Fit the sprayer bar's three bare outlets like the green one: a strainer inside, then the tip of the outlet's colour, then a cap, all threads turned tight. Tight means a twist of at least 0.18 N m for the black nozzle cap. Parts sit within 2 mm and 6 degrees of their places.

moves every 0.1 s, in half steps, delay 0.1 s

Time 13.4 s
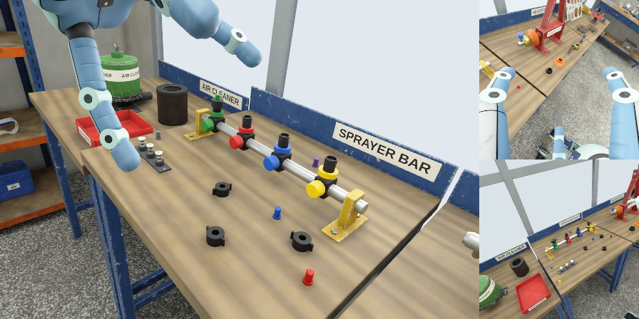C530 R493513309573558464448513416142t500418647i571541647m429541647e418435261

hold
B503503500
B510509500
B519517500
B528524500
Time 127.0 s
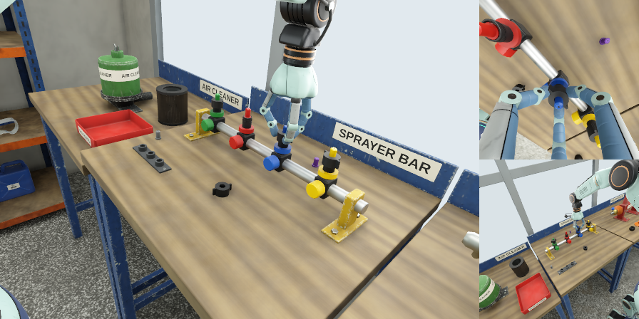C530 R531564401500600500582500443025t500478645i517510646m483510646e471469346

R496498502500612500500
R496498502500614500500
R498498502500614500500
R498498502500604500500t500511495i480489489m519491489
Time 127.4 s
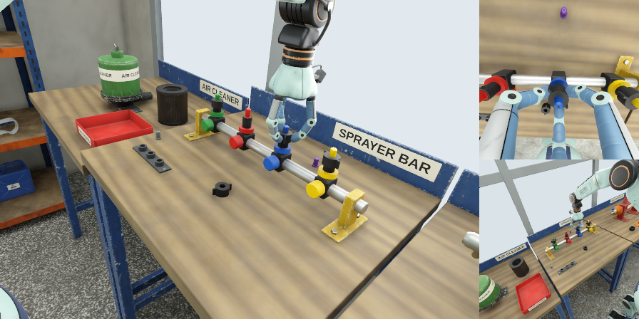C530 R530564401500600500512500401025t500478645i517510646m483510646e471468346

R498498502500566500500t500504498i493496497m507497497
R500498502502524500500t500499500i501500500m499500500
R500498502t500497500i502501500m497501500
Rt500495500i503502500m496502500
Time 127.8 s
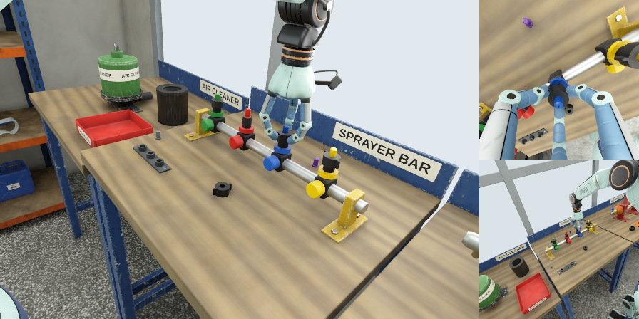C530 R530564401500600500463500407028t500476645i519511646m482510646e471468346

Rt500488501i511506500m489506500
Rt500489501i511507499
Rt500496501i507504500
R500500500500492500500i502501500
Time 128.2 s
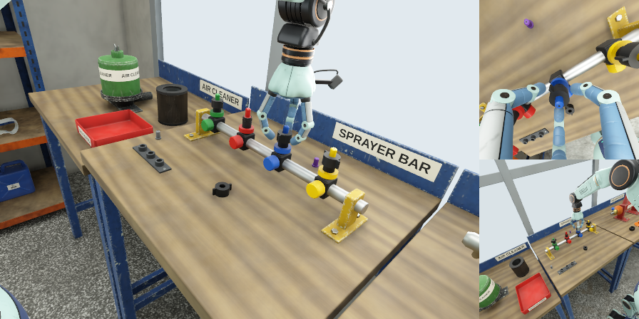C530 R530564401500600501463501407048t500466646i527516646m474515646e471468346

R500500500500454500500
R500500500500412500500
R500500500500392500500
R500500500500388500500
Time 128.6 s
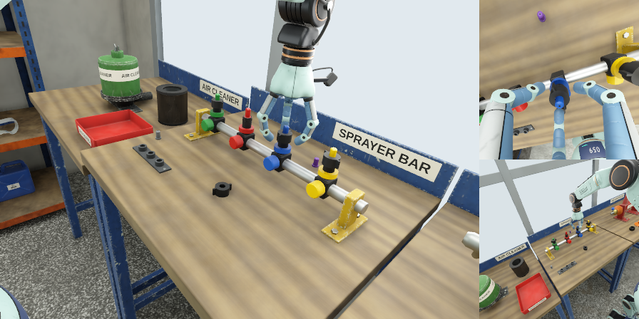C530 R530564401500600501496501400052t500466646i529517646m471517646e471468346

R500500500500388500500
R500500500500386500500
R500500500500388500500
R500500500500388500500
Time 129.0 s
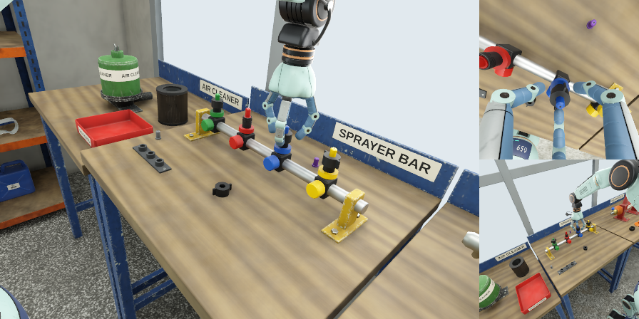C530 R530564401500600500571500430052t500466646i529517646m471517646e471468346

R500500500500390500500
R500500500500390500500
R500500500500388500500
R500500500500390500500
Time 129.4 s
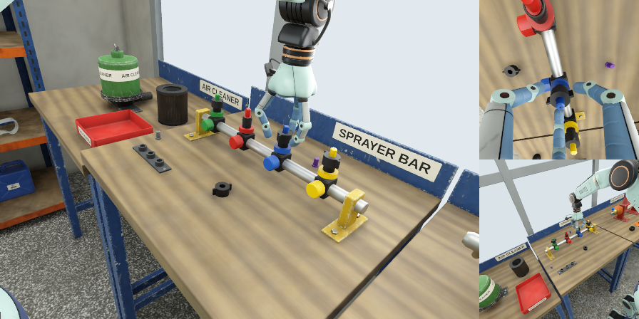C530 R530564401500600500600500507052t500466646i529517646m471517646e471468347

R500500500500388500500
R500500500500386500500
R500500500500388500500
R500500500500390500500
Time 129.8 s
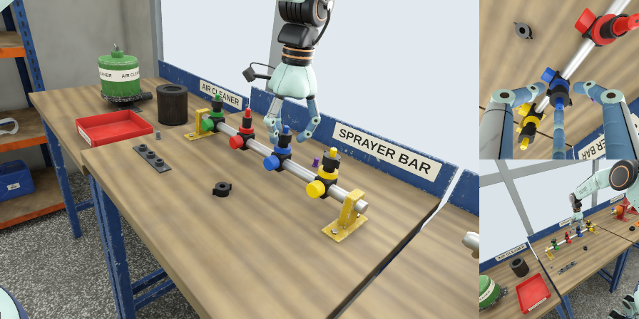C530 R530564401500600500561500579052t500466646i529517646m471517646e471468347

R500500500500388500500
R500500500500388500500
R500500500500388500500
R500500500500396500500
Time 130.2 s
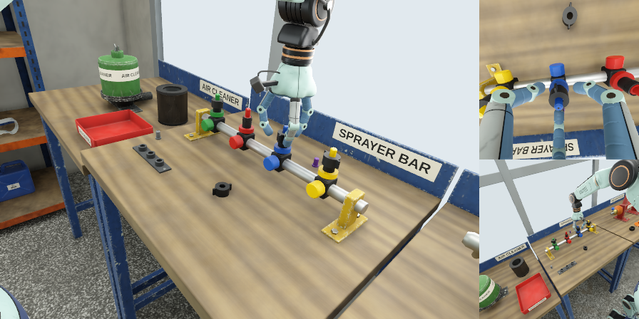C530 R530564401500600500484500599052t500466646i529517646m471517646e471468347

R500500500500434500500
hold
hold
Rt500504500i496498500m504498500
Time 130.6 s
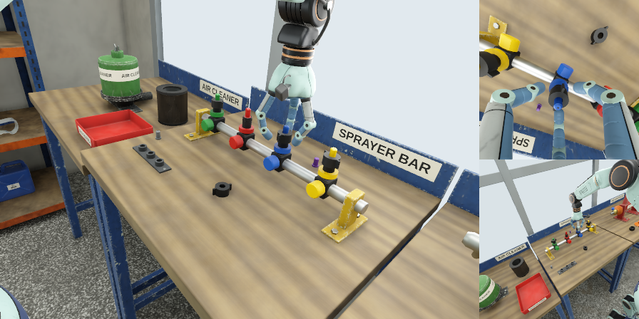C530 R530564401500600500438500578052t500466646i529517646m471517646e471468347

hold
Rt500504500i496498500
Rt500504500i496498500m504498500
Rt500504500i496498500
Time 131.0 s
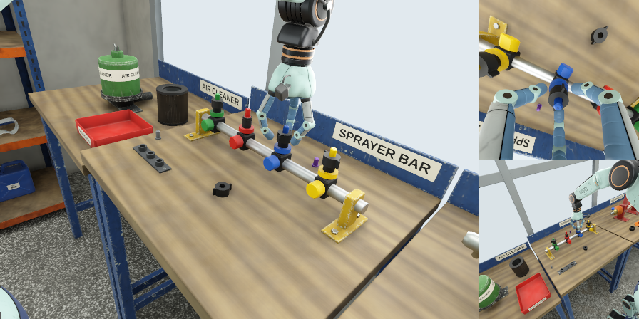C530 R530564401500600500438500579044t500470646i526515646m474515646e471468347

Rt500504500i496498500m503498500
Rt500504500i496498500m503498500
Rt500504500i496498500m503498500
Rt500504500i496497500m504498500
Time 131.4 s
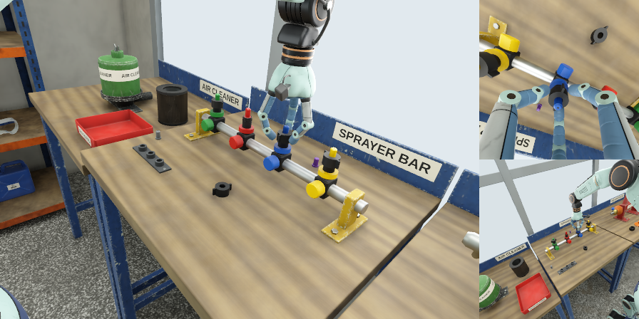C530 R530564401500600500438500579035t500475646i521513646m477513646e471468347

Rt500504500i496497500m504498500
Rt500499500i496497500m504497500
Ri501500500m504497500
Rt500508497i491494496m509494496
Rt500517493i481489489m519489489
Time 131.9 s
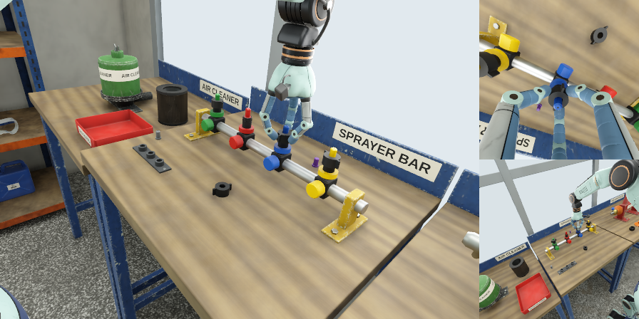C530 R530564401500600500438500579029t500476647i518510647m480512647e471468347

Rt500517493i480489488m519488488
Ri481489489m518489489
Rm518489490
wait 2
R500500500500544500500
R500500500500588500500
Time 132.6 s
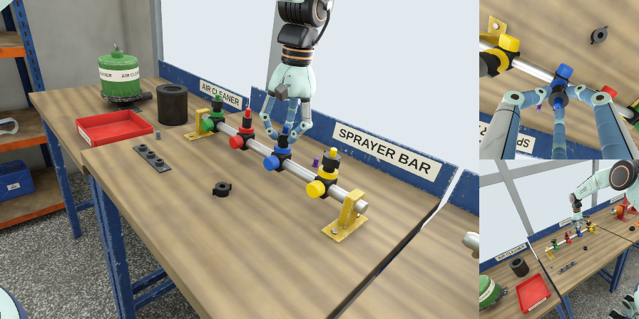C530 R530564401500600500442500581025t500479646i517510646m482511646e471468347

R500500500500604500500i480489489m519488489
R500500500500606500500t500518491i478488486m521486487
R500500500500608500500t500520490i475486484m523485485
R500500498500608500500i474486483m525484484
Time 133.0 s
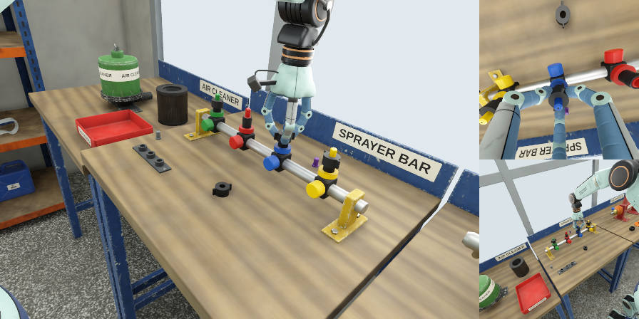C530 R530564401500600499515501599025t500479646i517510646m482512646e471469347

R500500498500606500500t500520490
R500500498500610500500
R500500498500608500500
R500500498500602500500
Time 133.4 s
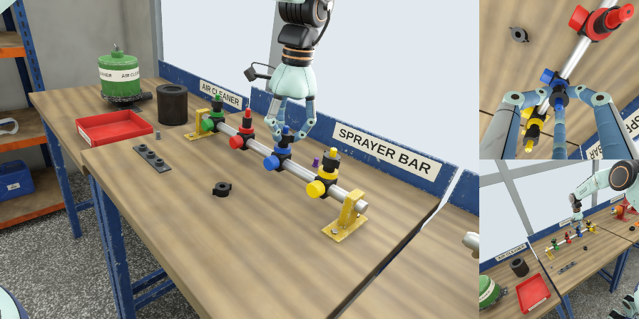C530 R530564401500600499582500557025t500480646i517510646m482512646e471469347

R498500498500588500500
R498500498500574500500
R498500498500566500500
R498500498500566500500
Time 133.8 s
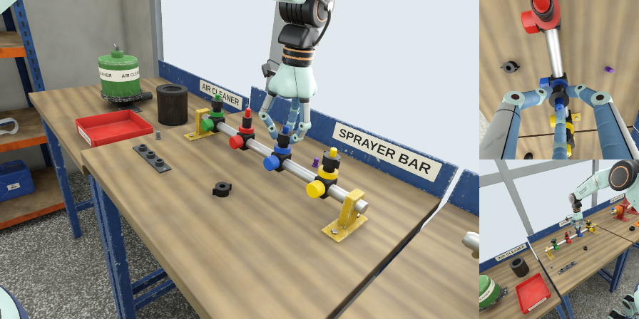C530 R530564401500600500600500498025t500480646i518509646m483513646e471469347

R498500498500564500500i473488484m522482485
R498500500500564500500i472489483m520480485
R498500500500564500500
R498500500500562500500i470491483m518479485
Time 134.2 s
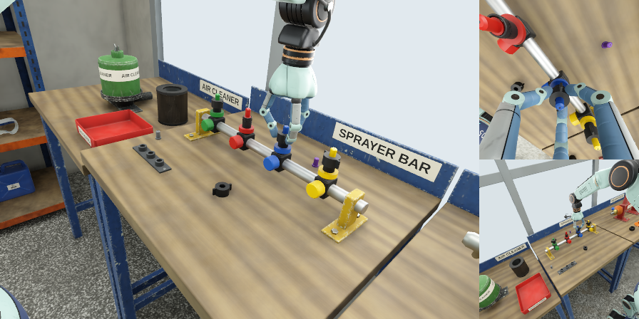C530 R530564401500600500588500453025t500480646i519508646m486515646e471469347

R498498500500548500500
R500500500500500500500i469493483m516476486
Ri468494483m514474486
hold
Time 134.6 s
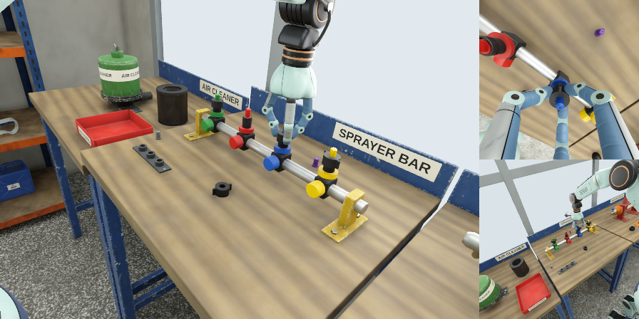C530 R530565401500600500579500439025t500480646i519507646m486515645e471468346

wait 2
Ri470493483m516476486
Rt500510496i486495494m509491495
Rt500499500i500500501m500500501
Rt500498500i502501500m498501500
Rt500496500i503503500m496501500
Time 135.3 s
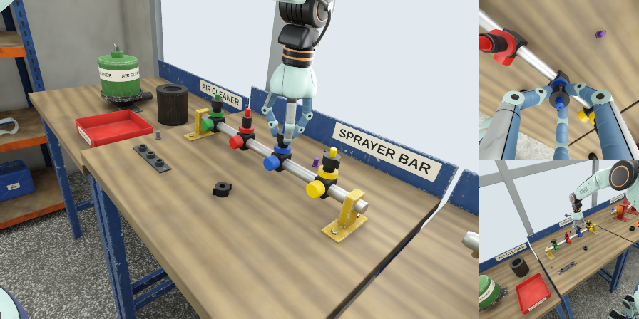C530 R530564401500600500579500439027t500479646i521507647m486516646e471468346

Rt500492500i506506499m491501500
Rt500492500i505507499m489501500
Rt500496500i503504500m487499501
Rt500499500i501502500m490499500
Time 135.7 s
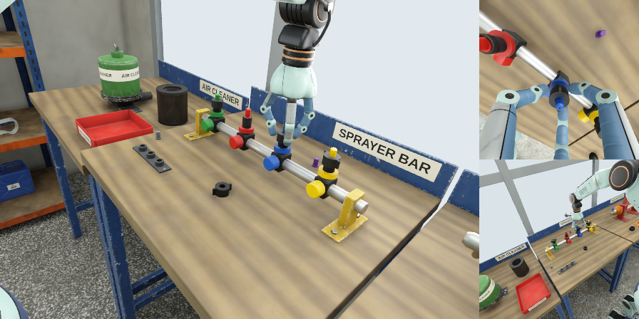C530 R530565401500600500579500439041t500471646i525513646m480519646e471469347

R500486500500498500500t500496500i503503500m492499500
R500464500500492500500i503503500m497500500
R492450497500468500500m500500501
R477448492500434500500
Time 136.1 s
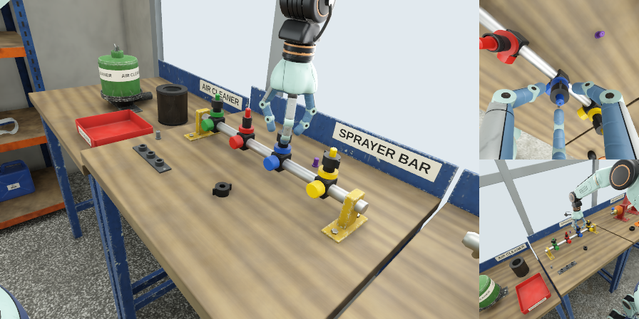C530 R530561401500600500581500441051t500467646i528516646m469517646e470467346

R463460485500412500500
R452478480500408500500
R446496476500406500500
R444510476500408500500
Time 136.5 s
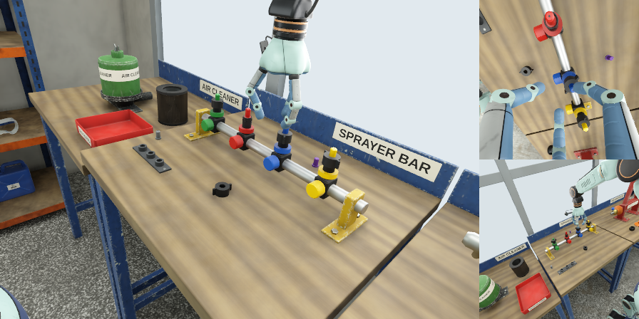C530 R523553398500600500600500495052t500466646i529517646m470517647e464459341

R446520476500406500500
R450526478500408500500
R452534480498406500500
R456540481498408500500
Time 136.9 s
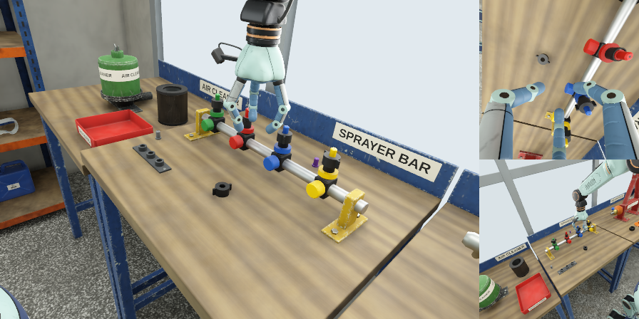C530 R511556393500600501579499561052t500466646i529517646m470517647e457453337

R463546485500408500500
R469550486500408500500
R473554488500408500500
R477556490500406500500
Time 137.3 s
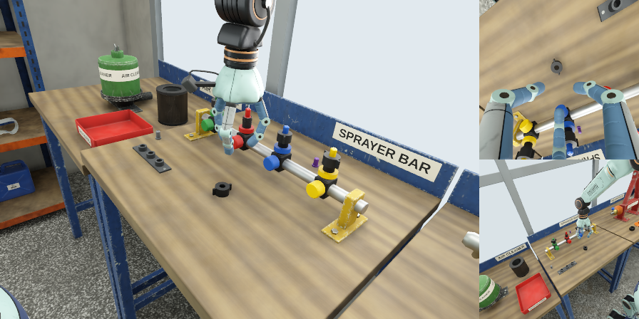C530 R503566389501600500522499598052t500466646i529517646m470517647e455452337

R485556493500416500500
R490558495498432500500
R494548496500456500500
R498534498500480500500
